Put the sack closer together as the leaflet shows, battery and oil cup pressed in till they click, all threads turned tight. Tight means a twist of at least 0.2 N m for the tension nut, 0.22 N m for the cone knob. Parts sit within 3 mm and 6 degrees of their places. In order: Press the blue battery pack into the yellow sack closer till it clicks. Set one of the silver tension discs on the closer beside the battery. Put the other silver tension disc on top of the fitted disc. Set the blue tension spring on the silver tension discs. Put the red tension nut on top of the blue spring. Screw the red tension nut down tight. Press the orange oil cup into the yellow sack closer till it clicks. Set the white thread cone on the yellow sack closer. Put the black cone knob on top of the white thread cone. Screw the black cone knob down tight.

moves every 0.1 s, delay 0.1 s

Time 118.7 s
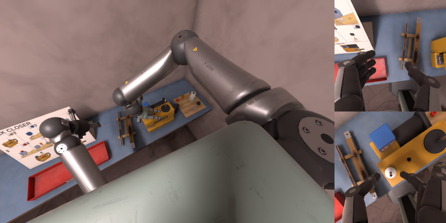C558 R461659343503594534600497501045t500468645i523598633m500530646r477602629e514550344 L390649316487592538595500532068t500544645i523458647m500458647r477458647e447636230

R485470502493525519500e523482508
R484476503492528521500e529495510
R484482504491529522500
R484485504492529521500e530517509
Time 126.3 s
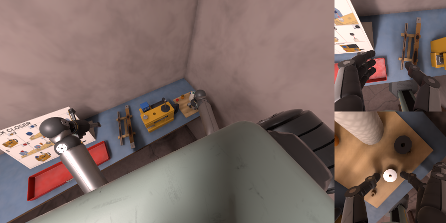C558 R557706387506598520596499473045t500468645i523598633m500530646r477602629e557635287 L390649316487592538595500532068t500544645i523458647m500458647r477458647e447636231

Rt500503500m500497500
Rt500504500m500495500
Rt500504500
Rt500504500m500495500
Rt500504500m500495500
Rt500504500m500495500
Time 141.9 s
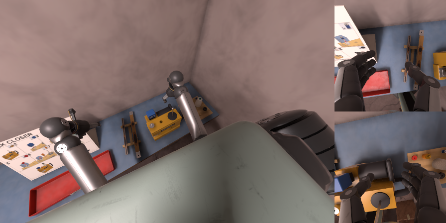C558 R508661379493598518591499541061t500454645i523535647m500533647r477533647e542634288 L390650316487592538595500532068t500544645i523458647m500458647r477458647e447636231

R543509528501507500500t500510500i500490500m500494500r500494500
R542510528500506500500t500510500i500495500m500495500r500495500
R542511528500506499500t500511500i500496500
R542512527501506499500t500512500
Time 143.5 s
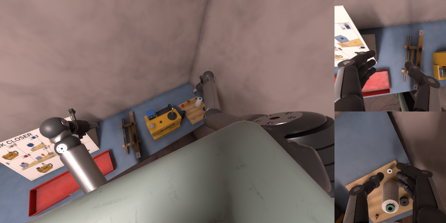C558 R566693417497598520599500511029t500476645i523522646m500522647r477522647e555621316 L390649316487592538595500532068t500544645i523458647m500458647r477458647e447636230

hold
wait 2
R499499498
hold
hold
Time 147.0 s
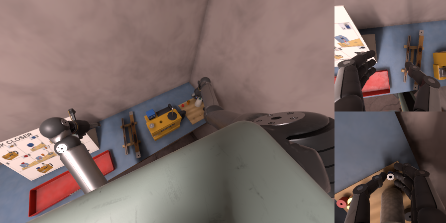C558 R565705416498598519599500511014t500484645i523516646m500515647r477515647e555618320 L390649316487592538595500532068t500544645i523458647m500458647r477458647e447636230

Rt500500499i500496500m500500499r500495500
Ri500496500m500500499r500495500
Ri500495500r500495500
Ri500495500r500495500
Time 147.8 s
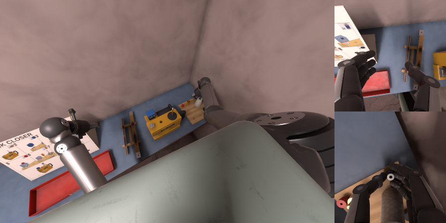C558 R565705416498598519599500511014t500484645i523506647m500516647r477504647e555618320 L390649316487592538595500532068t500544645i523458647m500458647r477458647e447636230

Rt500508497i500498498m500495498r500497498
Rt500509497m500494498
Ri500497499m500493498r500497499
Rr500498499
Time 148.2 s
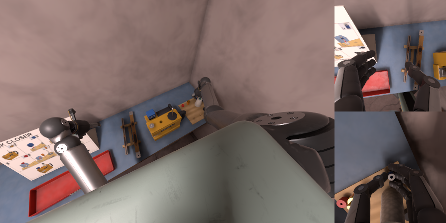C558 R565705416498598519599500511011t500487644i523505645m500516647r477502645e555618320 L390649316487592538595500532068t500544645i523458647m500458647r477458647e447636230

Rm500491497
hold
R499494498r500499500
R499488498
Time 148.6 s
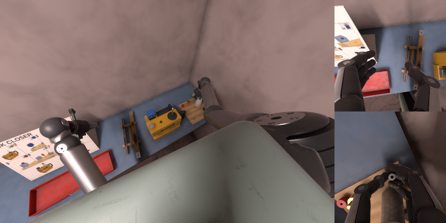C558 R565705416498598519599500511011t500488644i523503644m500516647r477501644e555618320 L390649316487592538595500532068t500544645i523458647m500458647r477458647e447636230

R499478498500499500500
R498467498500497500500
R493460495500495500500
R485455492500493500500
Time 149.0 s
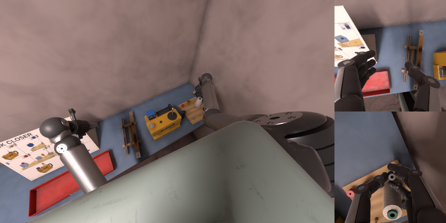C558 R565694416498598519599500514011t500488644i523503644m500516647r477500645e554621316 L390649316487592538595500532068t500544645i523458647m500458647r477458647e447636230

R475455486500491500500
R466459481501491500500
R458465475501490500500
R454471471500490500500
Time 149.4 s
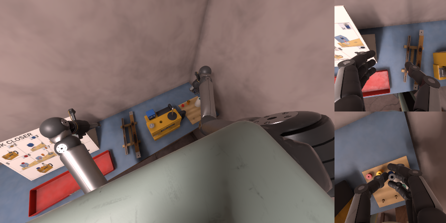C558 R552675409495598520596499526011t500488644i523503644m500516647r477500645e549626309 L390649316487592538595500532068t500544645i523458647m500458647r477458647e447636230

R452477469500489500500
R450481466501489500500
R451484464501489500500
R451486462501489501500
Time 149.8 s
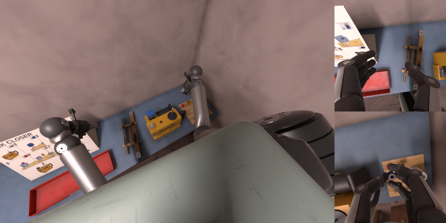C558 R531666395492597521591498542011t500488644i523503644m500516647r477500645e543631298 L390650316487592538595500532068t500544645i523458647m500458647r477458647e447636230

R453488461501490501500e486506474
R454490460501490500500e488505474
R455490458500490500500e493505475
R456491457500490500500e496505476
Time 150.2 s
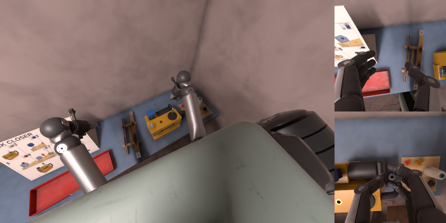C558 R511661378489597521583497556011t500488644i523503644m500516647r477500645e538634285 L390650316487592538595500532068t500544645i523458647m500458647r477458647e447636230

R458491456501490501500t500505498m500489496
R460491455501491501500
R461491452501491500500
R464492452501492500500
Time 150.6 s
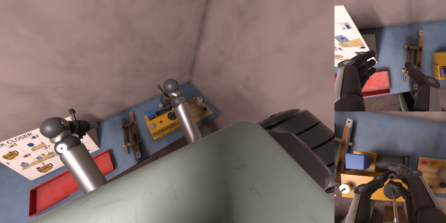C558 R492657359485597521574497567011t500488644i523503644m500516647r477500645e538636275 L390650316487592538595500532068t500544645i523458647m500458647r477458647e447636231

R466491451501492501500
R469491451500493501500
R474492456500495500500
R481493464500496500500
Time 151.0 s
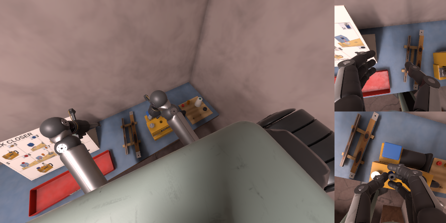C558 R477653338483596521567495575011t500488644i523503644m500516647r477500645e543637269 L390650316487592538595500532068t500544645i523458647m500458647r477458647e447636231

R488496474500497500500
R494500484500498500500
R498503492
R500504497499499501500
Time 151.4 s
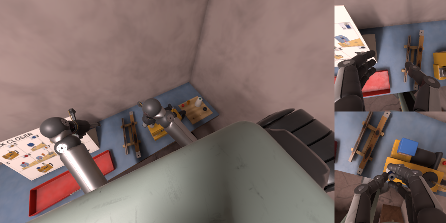C558 R473652328483596521564494577011t500488644i523503644m500516647r477500645e546638268 L390650316487592538595500532068t500544645i523458647m500458647r477458647e447636231

R500504500
R500503500
hold
R501501499
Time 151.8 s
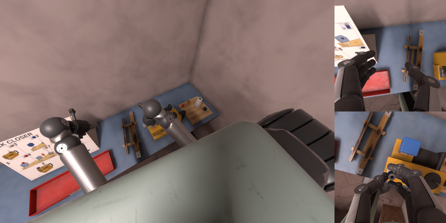C558 R472654328482596520563496577011t500488644i523503644m500516647r477500645e546638267 L390650316487592538595500532068t500544645i523458647m500458647r477458647e447636231

hold
R501500499
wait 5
Rt500504499
hold
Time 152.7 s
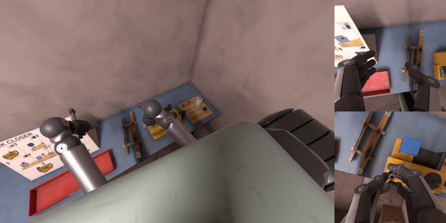C558 R472654328482596520563496577011t500488644i523503644m500516647r477500645e547638267 L390650316487592538595500532068t500544645i523458647m500458647r477458647e447636231

hold
hold
R501500499
R502500500
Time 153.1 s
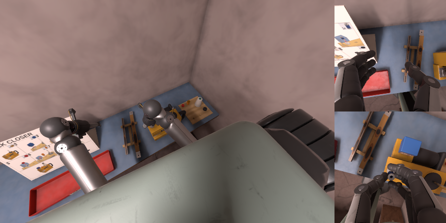C558 R472654328482596520563496577011t500487645i523503644m500515647r477500645e547638267 L390650316487592538595500532068t500544645i523458647m500458647r477458647e447636231

hold
R501500499
hold
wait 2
R501499499500500499500
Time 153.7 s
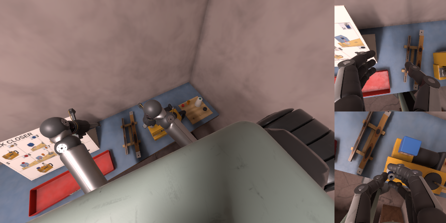C558 R473654328482596520563496577011t500487645i523503644m500515647r477500645e547638266 L390650316487592538595500532068t500544645i523458647m500458647r477458647e447636231

R502500500500500497500
R501500500499500496500
R501500500498500497500
R501502500499500497500
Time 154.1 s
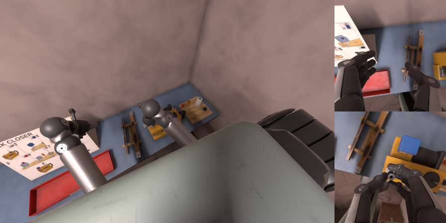C558 R473654328486597519563494578011t500487645i523503644m500515647r477500645e546638269 L390650316487592538595500532068t500544645i523458647m500458647r477458647e447636231

R501503500499500497500e496500502
R501504500e497500500
R501504499e500500499
R501505499e502500499
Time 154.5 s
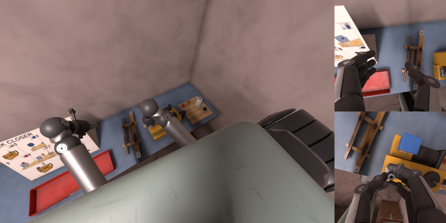C558 R473656328489598518563493578011t500487645i523503644m500515647r477500645e545637269 L390650316487592538595500532068t500544645i523458647m500458647r477458647e447636231

R501505499e502500500
R501505499e502500500
R501504499e502500500
R501504499e502500500
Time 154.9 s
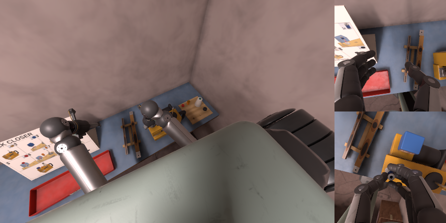C558 R473659328489598518563493578011t500487645i523503644m500515647r477500645e546638269 L390650316487592538595500532068t500544645i523458647m500458647r477458647e447636231

R501505499e502501500
R501505499e502501500
R501505499e501500499
R501504499
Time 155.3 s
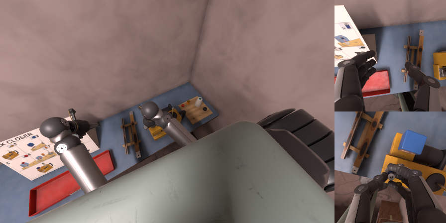C558 R473661328489598518563493578011t500487645i523503644m500515647r477500645e547638269 L390650316487592538595500532068t500544645i523458647m500458647r477458647e447636231

R501503499
R501502499
R501502499
R501502499
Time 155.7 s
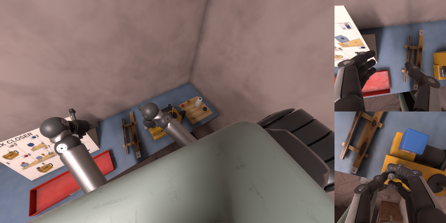C558 R473663328489598518563493578011t500487645i523503644m500515647r477500645e548638269 L390650316487592538595500532068t500544645i523458647m500458647r477458647e447636231

R501502499
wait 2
Rt500506498
Rt500497502i500512505m500500501r500514505
Rt500475507i500539509m500520505r500544509
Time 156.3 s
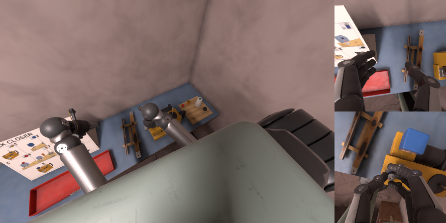C558 R473663328489598518563493578011t500487645i523503644m500515646r477500645e548638269 L390650316487592538595500532068t500544645i523458647m500458647r477458647e447636231

Rt500458507i500575499m500538506r500582496
Rt500445499i500579485m500545501r500579486
Ri500556481m500537496r500563475
Rt500472493i500528485m500526494r500533481
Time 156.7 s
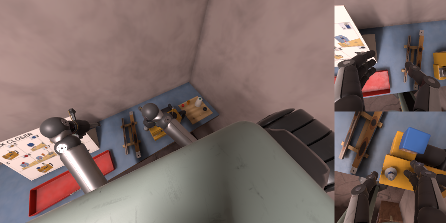C558 R473664328489598518563493578077t500453652i523568649m500548653r477570648e548638269 L390650316487592538595500532068t500544645i523458647m500458647r477458647e447636231

Rt500488496i500513491r500514490
Rt500493497i500510492r500504496
R500498499t500497498m500500499
R500493499t500502499m500495500
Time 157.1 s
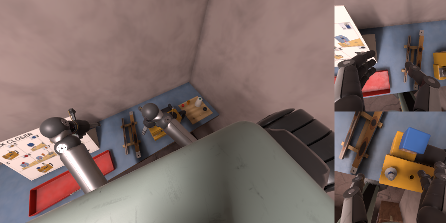C558 R473663328489598518563493578126t500428646i523598633m500573647r477601630e548638269 L390650316487592538595500532068t500544645i523458647m500458647r477458647e447636231

R501487500t500506499m500492499
R502483501t500509499m500491499
R504481503501499500500t500510499m500490499
R509482509t500509500m500490500
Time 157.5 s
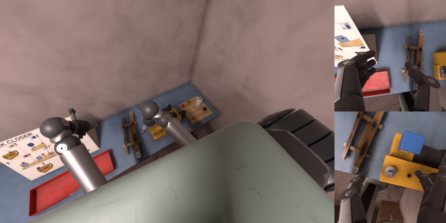C558 R473659329489598518563493578114t500433645i523602629m500564647r477598633e546638269 L390650316487592538595500532068t500544645i523458647m500458647r477458647e447636231

R515485517501499500500t500507500m500489500
R522490525500498499500t500506500m500489500
R528496532500497499500t500506500m500488500
R532501537501497499500t500507499m500489500
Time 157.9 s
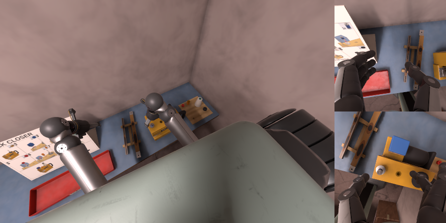C558 R479653336489598518561492579092t500442645i523602629m500551646r477598633e543637270 L390650316487592538595500532068t500544645i523458647m500458647r477458647e447636231

R535504539501497499500t500508499m500488500
R537507540500497498500t500509500m500488500e489498510
R537509541500496498500t500509500m500488500
R537511541499496498500t500509500m500494500
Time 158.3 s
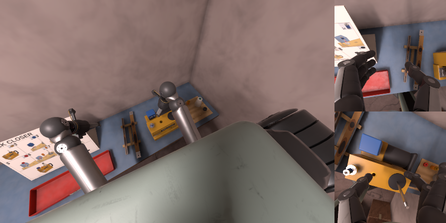C558 R494654353489598517557492582071t500450645i523602629m500538646r477598633e539637272 L390650316487592538595500532068t500544645i523458647m500458647r477458647e447636231

R537513540499496497500t500509500m500495500
R537516540498496497500t500509500m500496500
R537518539498496497500t500510500
R535520536498496496500t500511500
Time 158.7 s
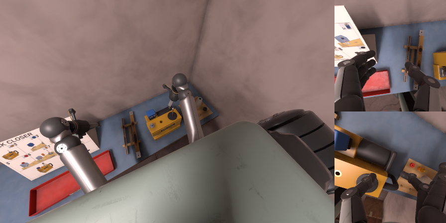C558 R510661371491599514551493586054t500459645i523602629m500530646r477598633e536635282 L390650316487592538595500532068t500544645i523458647m500458647r477458647e447636231

R533524534497496496500t500502500i500500501m500495499r500504496
R530528532496496497500t500501500i500501500m500499500r500505496
R528532529496496497500t500502500
R523535522497496497500t500502500m500499500
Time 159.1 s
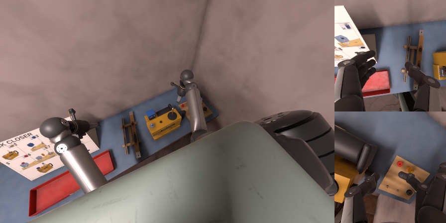C558 R525672387495600507545496589043t500466645i523603629m500526646r477598633e540632295 L390650316487592538595500532068t500544645i523458647m500458647r477458647e447636230

R517536516497497497500t500506499i500498501m500493499r500501499
R510534510497497497500t500503500i500500499m500501500r500502498
R505530505498498498500i500501499
R502523501t500501500r500503497
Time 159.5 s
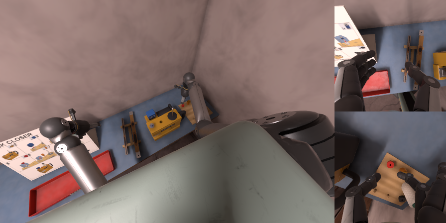C558 R532688395500600501539499592037t500469645i523601630m500523646r477600631e545628305 L390649316487592538595500532068t500544645i523458647m500458647r477458647e447636230

R501515499500499499500i500501500
R500506499r500503497
hold
hold
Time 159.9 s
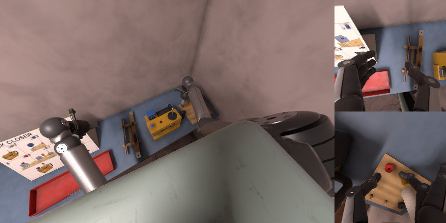C558 R533696395501600500538500593040t500470645i523603628m500527646r477600631e547627307 L390650316487592538595500532068t500544645i523458647m500458647r477458647e447636230

hold
R500499498
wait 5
R499498499
hold
hold
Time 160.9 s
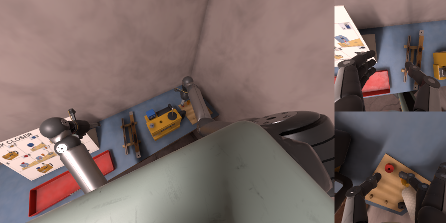C558 R533696395501600500538500592040t500470645i523603629m500527646r477600631e547627307 L390650316487592538595500532068t500544645i523458647m500458647r477458647e447636230

R499499499
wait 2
R500502499
R500505499500500501500
R500509498
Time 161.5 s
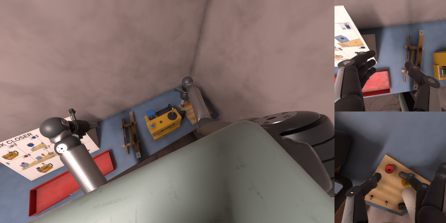C558 R533697395501600500538500592040t500470645i523603629m500527646r477600631e547627307 L390650316487592538595500532068t500544645i523458647m500458647r477458647e447636230

R499513497
R500515498
R500514499
R500510499
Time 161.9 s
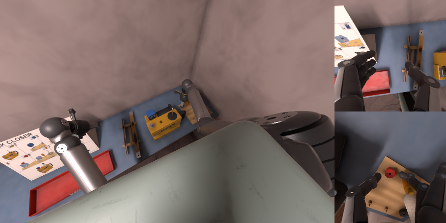C558 R533703395500600500538500592040t500470645i523603629m500527646r477600631e547626308 L390650316487592538595500532068t500544645i523458647m500458647r477458647e447636230

R500506499
R500502498
hold
hold
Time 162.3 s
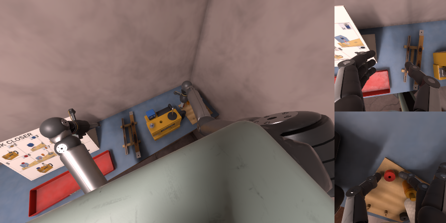C558 R533706395500600500538500592040t500470645i523603629m500527646r477600631e547626309 L390650316487592538595500532068t500544645i523458647m500458647r477458647e447636230

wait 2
Rt500503500m500497500r500502498
Rt500505500m500496500
R500499499m500496500
Rt500505500m500496500
Rt500505500m500496500r500503497
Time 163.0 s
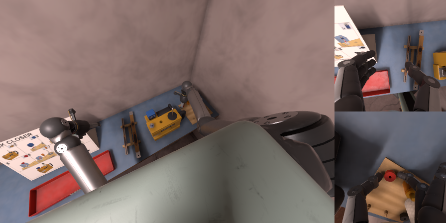C558 R533706395500600500538500592032t500474645i523603629m500524646r477599632e547626309 L390650316487592538595500532068t500544645i523458647m500458647r477458647e447636230

Rm500496500
Rt500504500m500496500
Rt500504500m500496500
Rt500504500m500496500
Rt500501499m500497499
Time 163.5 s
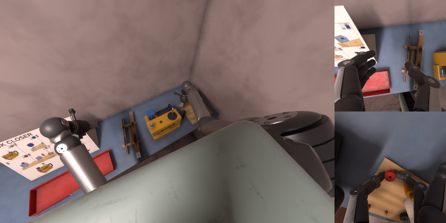C558 R533706395500600500538500592023t500479645i523603629m500519646r477599632e547626309 L390650316487592538595500532068t500544645i523458647m500458647r477458647e447636230

Rt500505498i500498502m500491497r500502499
Rt500509496i500494505m500485494r500498502
Rt500510496i500492506m500485494r500495504
Rt500510497i500493506m500485495r500494505
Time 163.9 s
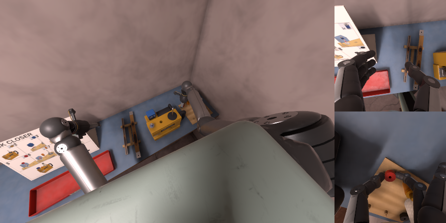C558 R533706395500600500538500592021t500480644i523601631m500518646r477599632e547626309 L390650316487592538595500532068t500544645i523458647m500458647r477458647e447636230

R500495499i500494505r500493505
R500488499i500493505r500494504
R500478498m500485494
R499467498r500495503
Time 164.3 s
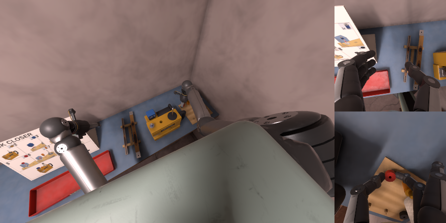C558 R533704395500600500538500592020t500480644i523592638m500518646r477591638e547626308 L390650316487592538595500532068t500544645i523458647m500458647r477458647e447636230

R499460499i500496502r500494503
R500458499i500496503r500494503
R500464499i500495503r500495503
R500475499500500500500i500497502r500495503
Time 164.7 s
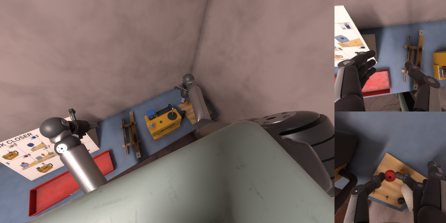C558 R533688395500600500538500592020t500480644i523587641m500517646r477584642e545627306 L390650316487592538595500532068t500544645i523458647m500458647r477458647e447636230

R500487499i500501499
R500494499i500501499r500498501
hold
Ri500498501
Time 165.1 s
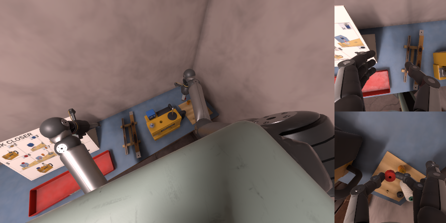C558 R533681395500600500538500592020t500480644i523585642m500517646r477580645e544627306 L390650316487592538595500532068t500544645i523458647m500458647r477458647e447636230

Ri500497501
hold
Ri500497501r500499500
Ri500496502
hold
Rr500498500 B497500500
B488500500
B474499500
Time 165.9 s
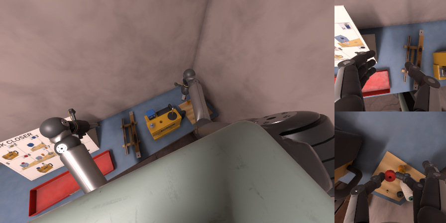C558 R533681395500600500538500592020t500480644i523578645m500517646r477579645e545627305 L390650316487592538595500532068t500544645i523458647m500458647r477458647e447636230

R502497495 B460498501
B450498501
B443498501
B440498500
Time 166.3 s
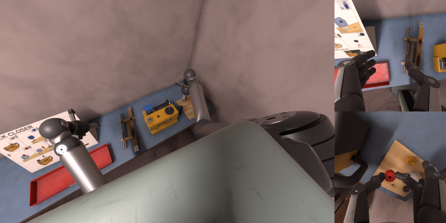C558 R533681393500600500538500592020t500480644i523578645m500517646r477577645e545628303 L390649314487592538595500532068t500544645i523458647m500458647r477458647e448636228

B441497500
B445498501
B450498501
B459498500
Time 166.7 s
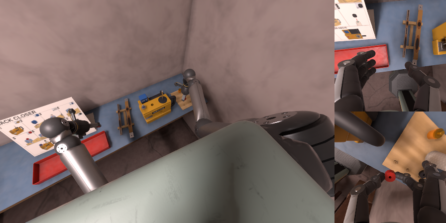C558 R532681395500600500538500592020t500480644i523578645m500517646r477577645e544627307 L389649316487592538595500532068t500544645i523458647m500458647r477458647e446636231

B472499500
B485500500
hold
hold
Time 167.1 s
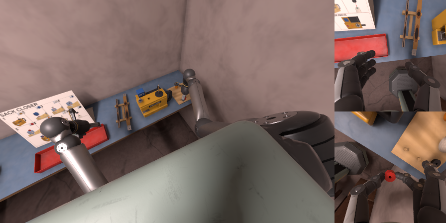C558 R532680396500600501538500592020t500480644i523578645m500517646r477577645e543627308 L389649317487592538595500532068t500544645i523458647m500458647r477458647e445637233

hold
hold
hold
hold
